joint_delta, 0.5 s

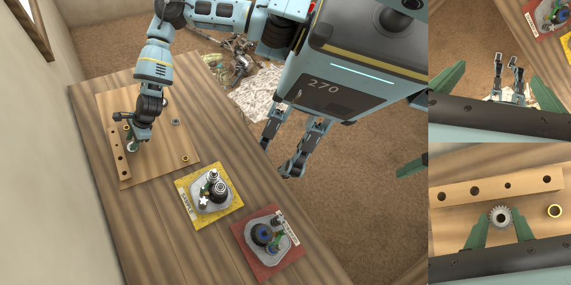R joints 100 86 -117 95 -132 41 79, 415 -633 811, 37 -33 -87, -67 -74 0, 39. L joints 120 40 -67 113 110 -114 79, 394 177 1181, 0 0 -100, 0 -100 0, 110. Torso joints 460. Base. Camera 724 -252 1624, -47 -9 -88, -34 93 9

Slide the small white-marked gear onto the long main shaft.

R478480493480483477529500 B500500500
